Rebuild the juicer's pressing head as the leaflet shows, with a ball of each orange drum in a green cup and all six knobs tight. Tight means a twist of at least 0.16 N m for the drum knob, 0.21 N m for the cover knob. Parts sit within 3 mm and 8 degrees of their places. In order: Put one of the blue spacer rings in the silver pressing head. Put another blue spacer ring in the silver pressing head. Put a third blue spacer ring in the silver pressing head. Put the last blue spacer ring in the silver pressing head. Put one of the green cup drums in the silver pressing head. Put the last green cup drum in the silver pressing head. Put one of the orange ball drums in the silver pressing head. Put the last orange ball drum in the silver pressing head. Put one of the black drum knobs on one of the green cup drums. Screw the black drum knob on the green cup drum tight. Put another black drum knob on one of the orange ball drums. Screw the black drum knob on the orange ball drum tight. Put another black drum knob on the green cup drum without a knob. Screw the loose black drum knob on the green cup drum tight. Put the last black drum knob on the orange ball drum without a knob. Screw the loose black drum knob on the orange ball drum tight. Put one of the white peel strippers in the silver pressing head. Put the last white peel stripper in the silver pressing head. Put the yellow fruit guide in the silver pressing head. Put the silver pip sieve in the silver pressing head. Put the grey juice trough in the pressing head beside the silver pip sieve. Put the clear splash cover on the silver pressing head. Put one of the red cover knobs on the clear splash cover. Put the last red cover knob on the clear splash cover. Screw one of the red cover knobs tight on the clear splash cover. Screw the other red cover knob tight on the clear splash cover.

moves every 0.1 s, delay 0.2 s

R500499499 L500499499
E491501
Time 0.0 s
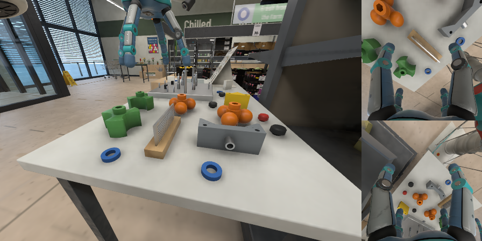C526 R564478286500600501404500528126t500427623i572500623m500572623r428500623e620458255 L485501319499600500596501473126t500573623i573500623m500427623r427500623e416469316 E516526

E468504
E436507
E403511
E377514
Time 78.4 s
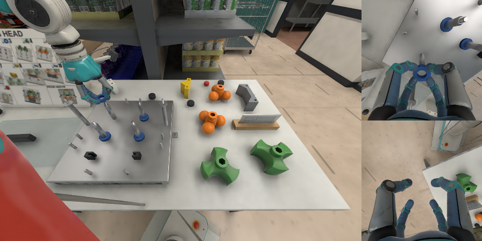C550 R613548254500600500463500593054t500466623i533500623m500534623r466500623e631488185 L433564327500600500599500487028t500520622i520500622m500479622r479500622e376469309 E530550

L501508499i480501490m499519491r520501490
L500509499t500487494i480501490m499519491r520501491
L499513499i481501491m499519491r519501491
L499518500i481501491r519501491e505510504
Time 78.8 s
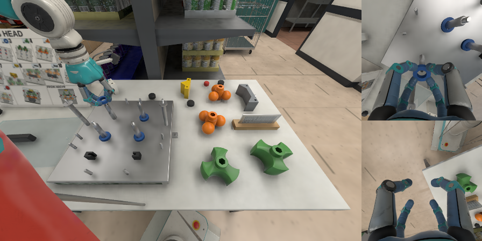C550 R613548254500600500463500593054t500466623i533500623m500534623r466500623e631488185 L434566327500600500599500487028t500520622i520500622m500479622r479500622e376472309 E530550

L500523500e507516504
L501525500
L500523499i481501491m499518492r519501491
L499518499
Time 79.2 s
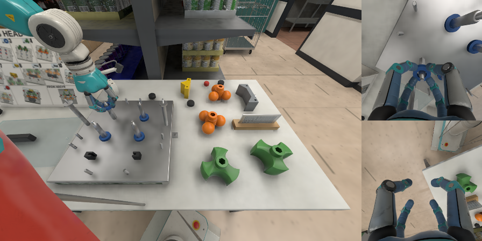C550 R613548254500600500463500593054t500466623i533500623m500534623r466500623e631488185 L434574327500600500599500486028t500520622i520500622m500479622r479500622e378477310 E530550

L500516500
L500515500
L500513500
L500509500
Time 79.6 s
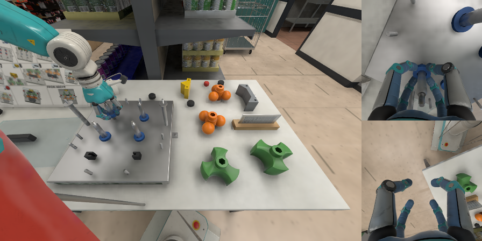C550 R613548254500600500463500593054t500466623i533500623m500534623r466500623e631488185 L434584327500600500599500486028t500520622i520500622m500479622r479500622e380484311 E530550

L500504499
hold
L500501500
hold
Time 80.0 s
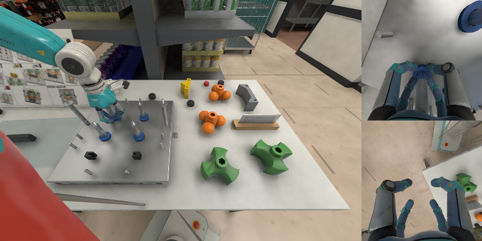C550 R613548254500600500463500593054t500466623i533500623m500534623r466500623e631488185 L434588327500600500599500486028t500520622i520500622m500479622r479500622e381487311 E530550

Lt500490496i486501494m499514495r514501494
L500499500t500497498i495500498m500505498r505500498
L500498500t500501500i501500500m500499500r499500500
Lt500502500i502500500m500498500r498500500
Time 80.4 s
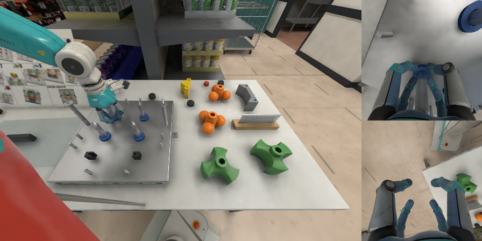C550 R613548254500600500463500593054t500466623i533500623m500534623r466500623e631488185 L434588327500600500599500486028t500520622i520500622m500479622r479500622e381487311 E530550

L500497500t500503500i503500500m500497500r497500500
L500491499t500504500i504500500m500496500r496500500
L500482499t500506500i506500500m500494500r495500500
L499469500t500505501i506500501r496500501
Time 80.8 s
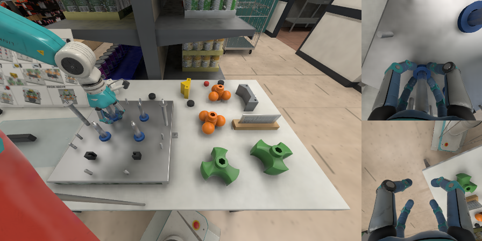C550 R613548254500600500463500593054t500466623i533500623m500534623r466500623e631488185 L434588327500600500599500486033t500523622i522500622m500476622r476500622e381487310 E530550

L500458500m500497501
L500453499
L501456497t500501500r499500500
L506468494i501500500
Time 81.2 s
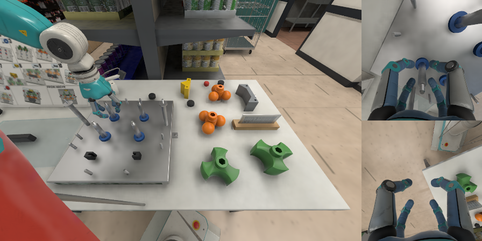C550 R613548254500600500463500593054t500466623i533500623m500534623r466500623e631488185 L434576327500600500599500486044t500529623i528500623m500471623r471500623e378478310 E530550

L514480490
L527488481
L539492473e518520515
L547494469
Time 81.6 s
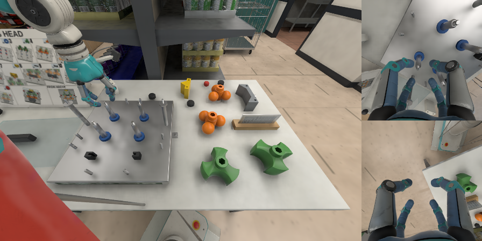C550 R613548254500600500463500593054t500466623i533500623m500534623r466500623e631488185 L437563325500600500599500487046t500530623i529500623m500471623r471500623e377470310 E530550

L550495467
L549495467
L546495470t500502500i502500500m500498500r498500500
L540495477
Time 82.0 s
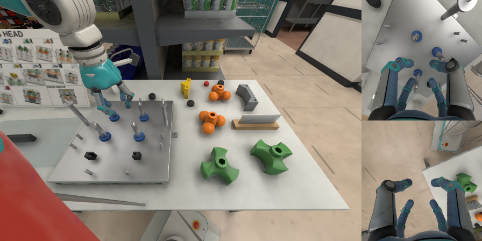C550 R613548254500600500463500593054t500466623i533500623m500534623r466500623e631488185 L456560312500600500599500487046t500530623i530500623m500471623r470500623e387482317 E530550

L535497483
L536501484
L543505482t500502500i502500500m500497500r497500500
L550507479i502500500
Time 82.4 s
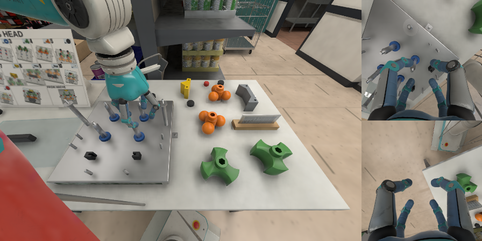C550 R613548254500600500463500593054t500466623i533500623m500534623r466500623e631488185 L473559303500600500599500487049t500531623i531500623m500469623r469500623e404495322 E530550

L554508478r498500500
L555509476t500501500
L555509476500500500500
L554511476
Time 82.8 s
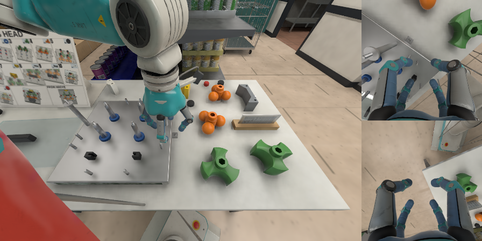C550 R613548254500600500463500593054t500466623i533500623m500534623r466500623e631488185 L494563294500600500599500486053t500533623i533500623m500467623r466500623e427506323 E530550

L552513477
L543514481
L533515485
L520514490
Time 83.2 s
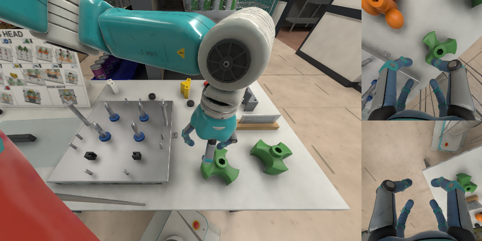C550 R613548254500600500463500593054t500466623i533500623m500534623r466500623e631488185 L517568285499600500599501486054t500534623i533500623m500466623r466500623e452513316 E530550

L510511495
L503506498
hold
hold
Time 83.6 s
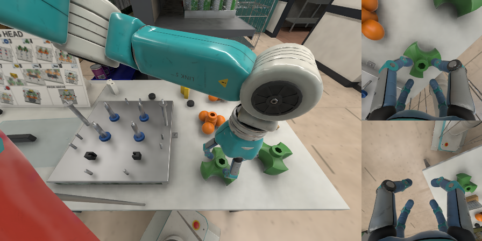C550 R613548254500600500463500593054t500466623i533500623m500534623r466500623e631488185 L527575280500600500599500486054t500534623i533500623m500466623r466500623e462515310 E530550

hold
L499501500
L499505500499500500500
L499510500
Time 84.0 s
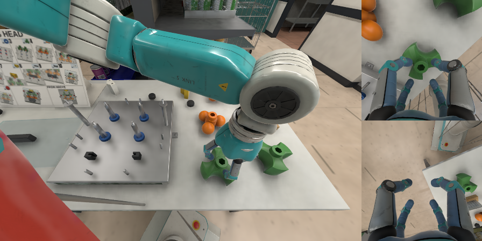C550 R613548254500600500463500593054t500466623i533500623m500534623r466500623e631488185 L528575280500600501599500486054t500534623i533500623m500466623r466500623e462515310 E530550

L500512500
L500511499
L499507499
L499503499
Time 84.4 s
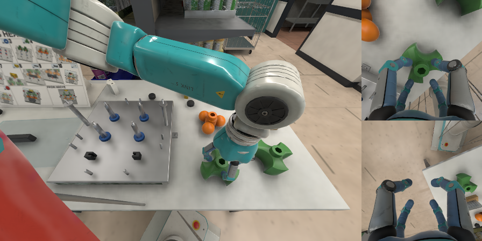C550 R613548254500600500463500593054t500466623i533500623m500534623r466500623e631488185 L528580280500600499599500486054t500534623i533500623m500466623r466500623e462516309 E530550

hold
hold
Lt500496500i495500500m500505500r504500500
Lt500488500i487500500m500512500r512500500
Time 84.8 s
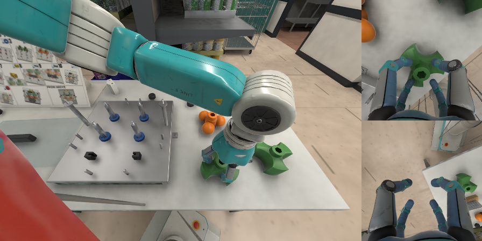C550 R613548254500600500463500593054t500466623i533500623m500534623r466500623e631488185 L527582280500600500599500486054t500534623i533500623m500466623r466500623e461517308 E530550

Lt500488500m500513500r512500500
L500498500t500488500i489500500m500512500r512500500
Lt500496498i493500497m500507497r506500498
Lt500493496i485500493m500512494r513500494
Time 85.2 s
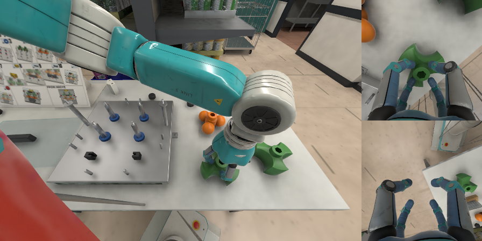C550 R613548254500600500463500593054t500466623i533500623m500534623r466500623e631488185 L527582280500600500599500486036t500524623i525500624m500475624r475500623e461517308 E530550

L500497499t500491494i481500490m500516491r517500491
L500492499i483500491
L500487499i484500492m500514493
L499485500
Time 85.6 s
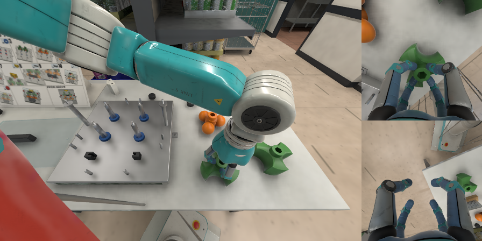C550 R613548254500600500463500593054t500466623i533500623m500534623r466500623e631488185 L527582280500600500599500486027t500520622i521500623m500480622r478500623e461517308 E530550

L499485500t500491496i483500492m500515493r516500492
L500489500t500489495i480500490m500517491r519500490
L500494499t500487494i478500489m500520490r521500489
Lt500487493i477500487m500521488r522500488
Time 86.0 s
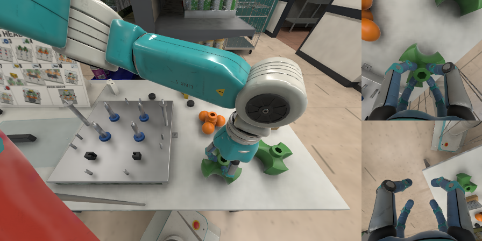C550 R613548254500600500463500593054t500466623i533500623m500534623r466500623e631488185 L527577280500600500599500486027t500520622i521500623m500480622r478500622e462516310 E530550

hold
L499497500
L499491500500499500500
L499483502
L497476507500499500500
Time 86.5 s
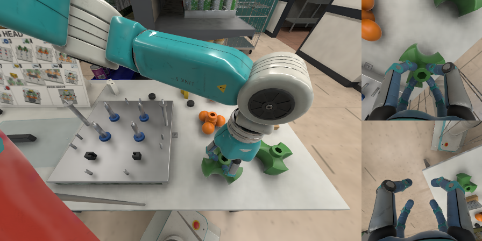C550 R613548254500600500463500593054t500466623i533500623m500534623r466500623e631488185 L527576280500600500599500486026t500520621i521500622m500480622r478500622e462515310 E530550

L494472513500499500500
L490472522500498500500
L487475531500498500500
L483479540500498500500
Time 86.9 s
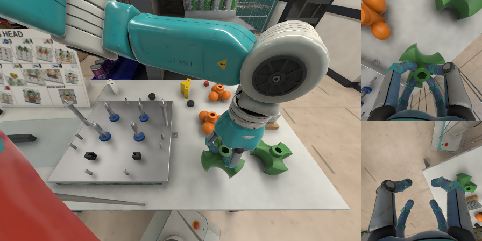C550 R613548254500600500463500593054t500466623i533500623m500534623r466500623e631488185 L526568284500600499599500488026t500520621i521500622m500480622r478500622e460512314 E530550

L480483548500498500500
L477487553500497500500
L475490555501497500500
L471491554501497500500
